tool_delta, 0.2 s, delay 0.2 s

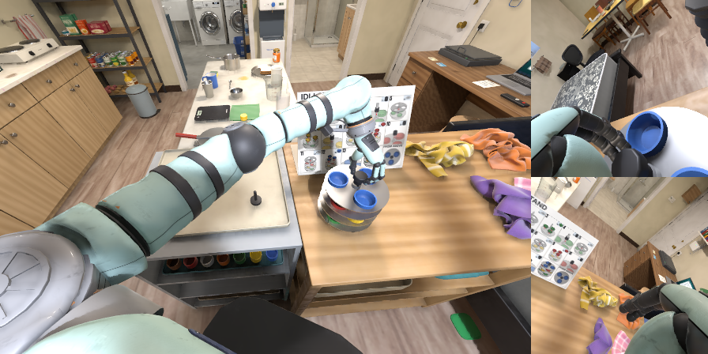R 476 49 125, 0 100 0, 37 0 93, 81, tips 13 -10 103, 18 89 104, 3 89 105. L 244 394 352, 0 100 -1, -63 1 78, 29, tips 13 -18 104, 20 -60 105, 5 -60 105. Base. Head 22 45. Camera 578, -2 74 67, 100 3 0

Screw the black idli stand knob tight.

R502499499 L501501500499500501506t500502500i500496500m500496500 B500500500
